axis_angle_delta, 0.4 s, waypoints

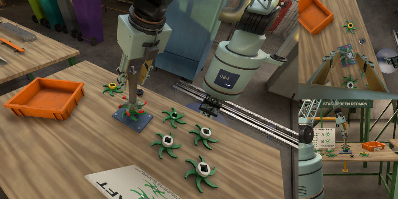R 743 -325 1002, -14 -29 -95, -91 41 1, 71. Base. Camera 1098 -48 1320, -65 -36 -68, -54 84 8

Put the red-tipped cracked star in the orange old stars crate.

position: 0.0 0.0 -9.8; rotation: 0.43 -0.81 0.40 0.8
base: 0.0 0.0 0.0
